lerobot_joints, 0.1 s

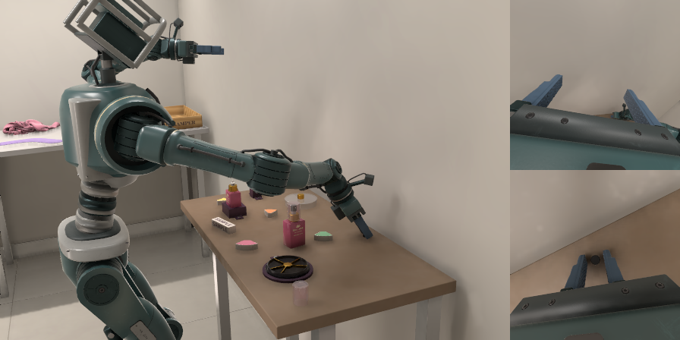R joints 72 38 -90 75 -129 60 64, 639 -272 16, 50 -14 -86, -27 -96 0, 30. L joints 7 103 35 141 67 -40 -112, 403 204 501, 91 -40 -7, -40 -91 11, 110. Torso joints 422. Base. Camera -140 -1397 595, 36 89 -28, 92 -39 -4
{"right_j1.pos": 72.4, "right_j2.pos": 38.3, "right_j3.pos": -89.7, "right_j4.pos": 74.8, "right_j5.pos": -129.5, "right_j6.pos": 59.9, "right_j7.pos": 64.4, "right_grip.pos": 27, "left_j1.pos": 7.4, "left_j2.pos": 102.7, "left_j3.pos": 35.4, "left_j4.pos": 140.9, "left_j5.pos": 67.1, "left_j6.pos": -40.1, "left_j7.pos": -111.7, "left_grip.pos": 100, "t1.pos": 421.9, "forward.pos": 0.0, "left.pos": 0.0, "turn_left.pos": 0.0}

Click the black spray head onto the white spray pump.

{"right_j1.pos": 72.3, "right_j2.pos": 38.4, "right_j3.pos": -89.6, "right_j4.pos": 74.8, "right_j5.pos": -129.2, "right_j6.pos": 59.7, "right_j7.pos": 64.3, "right_grip.pos": 0, "left_j1.pos": 7.4, "left_j2.pos": 102.7, "left_j3.pos": 35.4, "left_j4.pos": 140.9, "left_j5.pos": 67.1, "left_j6.pos": -40.1, "left_j7.pos": -111.7, "left_grip.pos": 100, "t1.pos": 421.9, "forward.pos": 0.0, "left.pos": 0.0, "turn_left.pos": 0.0}
